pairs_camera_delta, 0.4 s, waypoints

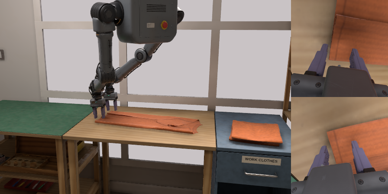R -250 88 2300, 9 97 21, 94 -1 -34, 51. L -315 133 2121, 9 97 21, 94 -1 -35, 49. Base. Camera 1478, 0 -97 -24

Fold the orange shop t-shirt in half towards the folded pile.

R: position x=+0 y=+0 z=+0 | L: position x=+0 y=-1 z=-1 | base forward=+0 left=+0 turn_left=+0.0
